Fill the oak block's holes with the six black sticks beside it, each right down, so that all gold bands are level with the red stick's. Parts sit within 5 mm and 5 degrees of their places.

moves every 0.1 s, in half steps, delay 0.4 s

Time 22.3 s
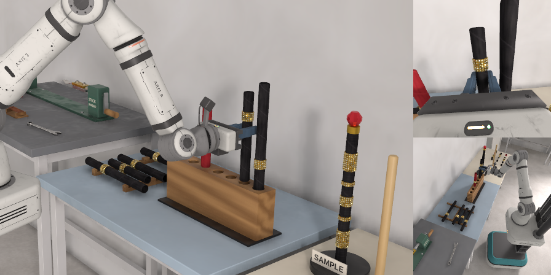C517 R532608643577499563563500423024e437530614

R500556500
R500568500
R500568500
R500568500
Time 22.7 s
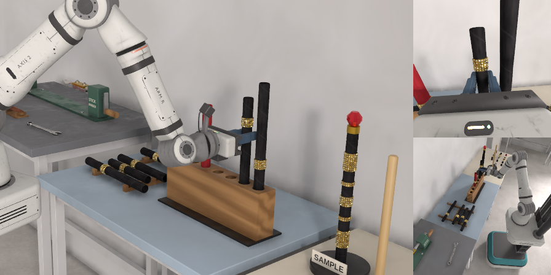C517 R532612643577499563563500423024e439532614

R500564500498500500500
R500546500
R500526500
R500514500
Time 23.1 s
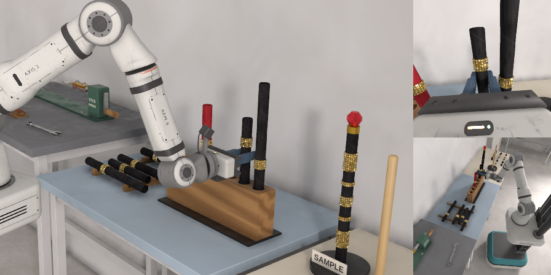C517 R532626643577499563563500423024e446541612

R500510500
hold
R500504500
hold
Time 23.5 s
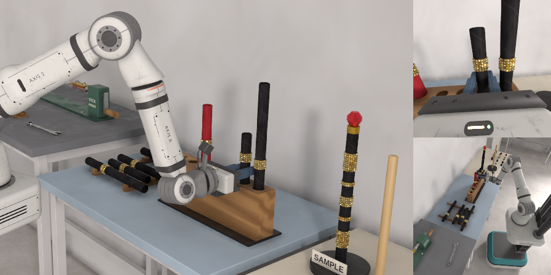C517 R532634643577500563563499423024e452548612

hold
R500504500500500500513
hold
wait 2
R491498494
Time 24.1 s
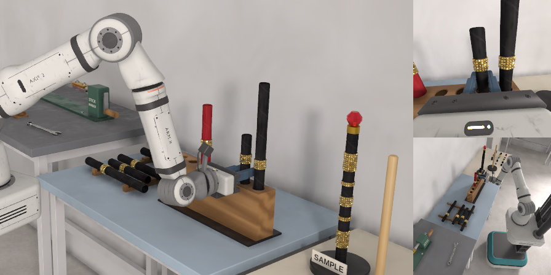C517 R532635643577499563563500423024e452549611

R478496482
R454494470498500501500
R431490462494498500500
R419496477485494502500
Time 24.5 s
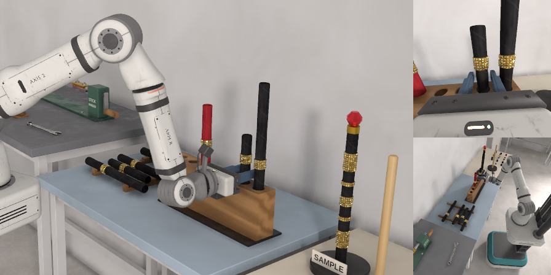C517 R532635643577499563563499423037e452550611

R420506506472490503500
R428514533466488504500
R436518548464488503500
R443522553464488503500
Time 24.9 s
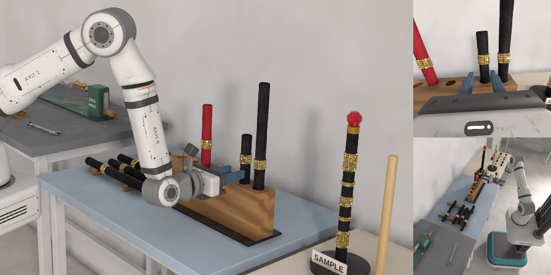C517 R521634637577502564564497423037e449546607

R447522554462486503500
R447522554464486505500
R447522554464486505500
R447524554464486503500
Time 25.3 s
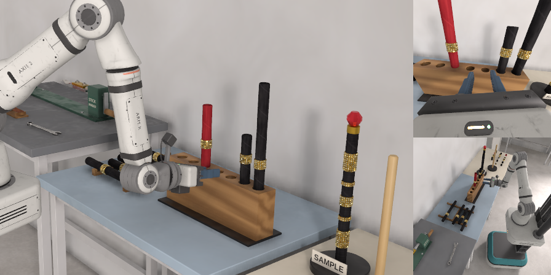C517 R507637643572520567570481431037e442537608

R449522555464484503500
R449522553466484506500
R447520553466484506500
R448522551464484503500
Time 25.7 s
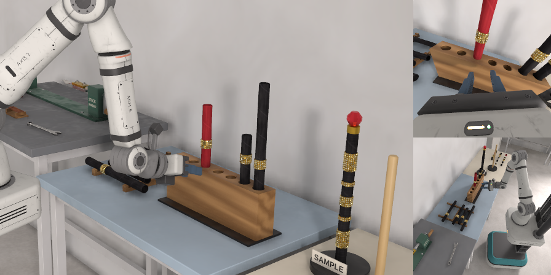C517 R496642655564539566577467445037e437529617

R448520551464484503500
R448520551466484504500
R449518553466484504500
R449518553466482506500
